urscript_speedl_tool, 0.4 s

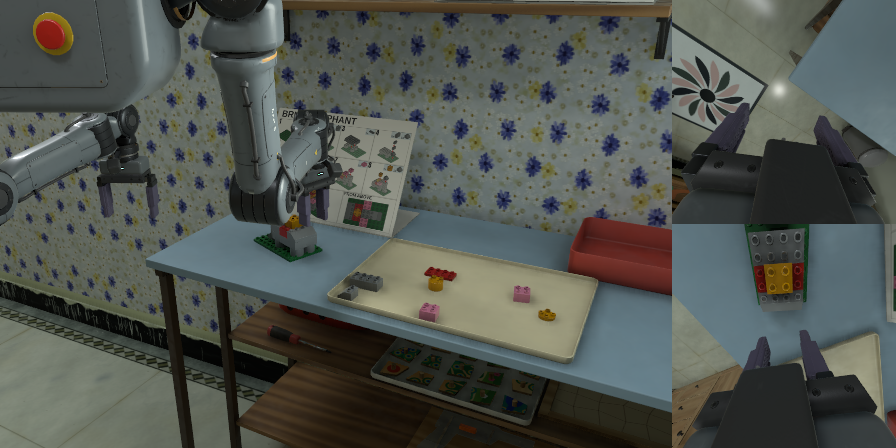R -57 516 1297, 0 100 0, 70 1 72, 44. L -466 496 1295, 0 100 0, 100 0 -8, 94. Base. Camera 626, 0 38 92, 100 1 0

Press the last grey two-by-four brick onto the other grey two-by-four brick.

speedl(in_tool([-0.206, -0.022, 0.055, 0.00, 0.01, -0.35]), a=5) # right
rq_move(135) # right
speedl(in_tool([0.000, 0.000, 0.000, 0.00, 0.00, 0.00]), a=5) # left
rq_move(0) # left
set_base([0.000, 0.000, 0.000])
